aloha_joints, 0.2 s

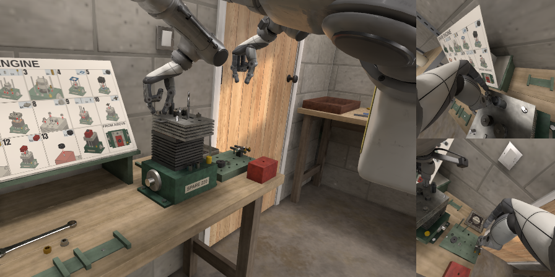R joints 97 82 -93 135 62 -65 83, 592 -249 352, 0 0 -100, 100 0 0, 12, tips 15 31 134, 17 70 135, 7 47 80, -11 43 71. L joints 101 28 -99 93 75 -91 135, 698 15 256, 1 -1 -100, -67 -75 0, 7, tips 16 -34 134, 17 -67 135, 7 -46 77, -11 -44 68. Torso joints 691. Base. Camera 43 511 422, 64 -71 -29, -73 -68 6
[1.767, 0.482, -1.721, 1.625, 1.311, -1.580, 2.354, 0.07, 0.016, -0.034, 0.134, 0.017, -0.067, 0.135, 0.007, -0.046, 0.077, -0.011, -0.044, 0.068, 1.693, 1.426, -1.616, 2.349, 1.080, -1.138, 1.457, 0.12, 0.015, 0.031, 0.134, 0.017, 0.070, 0.135, 0.007, 0.047, 0.080, -0.011, 0.043, 0.071, 0.691, 0.000, 0.000, 0.000]

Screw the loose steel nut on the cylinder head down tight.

[1.768, 0.473, -1.723, 1.612, 1.323, -1.593, 2.353, 0.06, 0.015, -0.033, 0.134, 0.017, -0.063, 0.136, 0.006, -0.047, 0.080, -0.011, -0.044, 0.072, 1.692, 1.425, -1.617, 2.350, 1.078, -1.138, 1.459, 0.12, 0.015, 0.030, 0.134, 0.017, 0.070, 0.135, 0.007, 0.047, 0.080, -0.011, 0.043, 0.071, 0.692, 0.000, 0.000, 0.000]
